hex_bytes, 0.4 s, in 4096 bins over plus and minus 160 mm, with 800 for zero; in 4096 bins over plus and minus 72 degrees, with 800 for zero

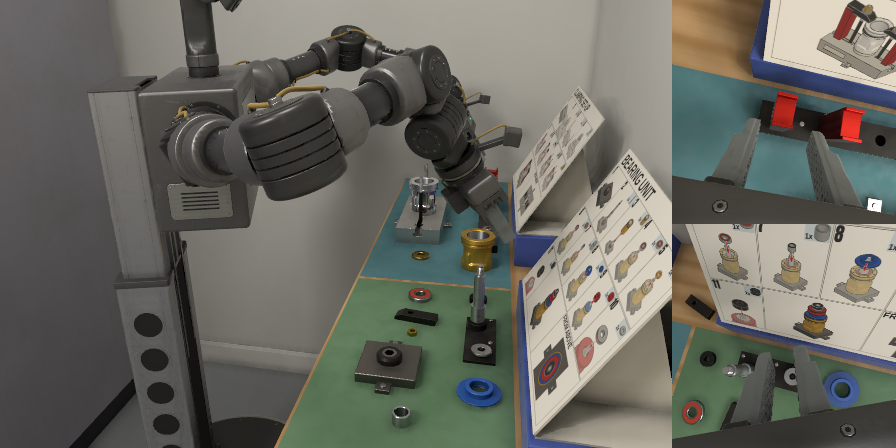R 246 364 848, 53 84 10, 19 0 -98, 19. L 392 458 1611, 49 86 -13, -25 0 -97, 42. Base. Camera 608, -1 37 93, 100 4 0

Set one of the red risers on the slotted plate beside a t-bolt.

800800800800800800D4C7BA7F39397F47FD7FAA44800800800
